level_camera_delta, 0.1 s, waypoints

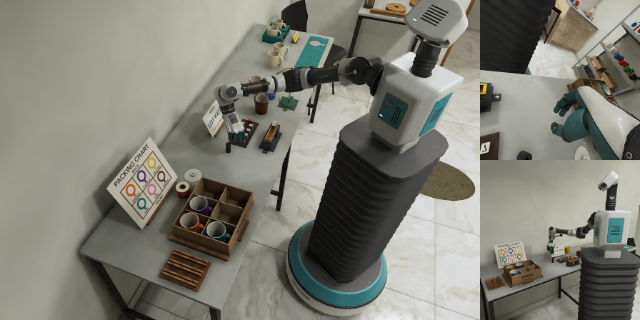R -2 1081 1140, -1 100 3, 49 3 -87, 18, tips 15 30 125, 24 63 126, 7 63 125, -10 40 66, -21 39 60. Base. Camera 1227, 1 73 68, 100 -1 0

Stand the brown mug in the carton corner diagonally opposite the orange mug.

R500500500500501500501t500500500i500500500m499500499r500500499l500500500 B481477480
